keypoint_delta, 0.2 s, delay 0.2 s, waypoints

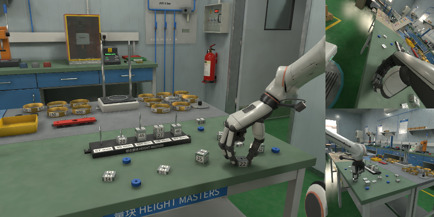R 264 415 814, -1 100 -1, -100 -1 -5, 29, tips 21 42 176, 33 92 178, 9 92 177, -14 57 88, -30 57 80. Base. Camera 1219, 0 29 96, 100 -1 0

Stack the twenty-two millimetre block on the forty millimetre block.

R481463519485499495514499504t502529491i499484496m499486495r500501493l500502495
